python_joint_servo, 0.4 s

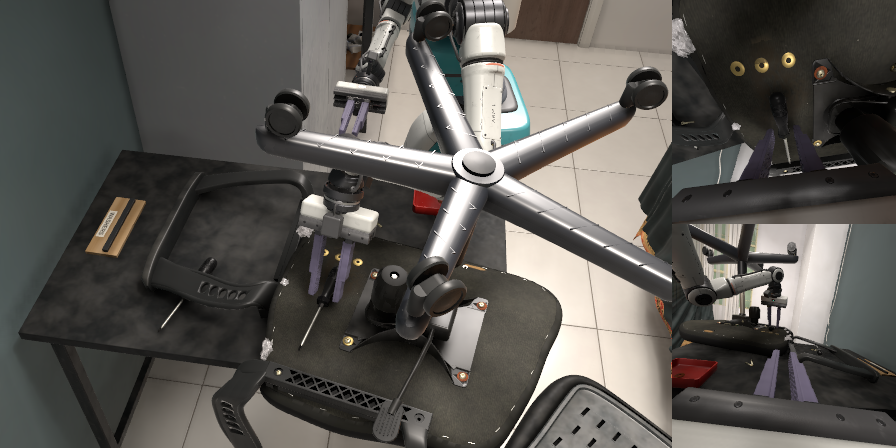R joints 15 23 -73 106 -34 3 -126, 294 187 848, 26 97 0, 97 -26 0, 18. L joints -3 49 32 101 28 -102 -133, 357 660 857, 16 40 -90, -92 39 1, 35. Torso joints 333. Base. Camera 383 1456 1845, -4 -70 -72, -100 3 2
right.servo_j([0.255, 0.403, -1.270, 1.851, -0.587, 0.054, -2.195])
right.gripper.move(0.018)
left.servo_j([-0.054, 0.852, 0.561, 1.763, 0.491, -1.785, -2.326])
left.gripper.move(0.035)
torso.move(0.333)
base.move(0.000, 0.000, 0.000)

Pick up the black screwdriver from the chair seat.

right.servo_j([0.256, 0.402, -1.270, 1.849, -0.587, 0.054, -2.194])
left.servo_j([-0.025, 0.861, 0.538, 1.666, 0.523, -1.756, -2.354])
left.gripper.move(0.036)
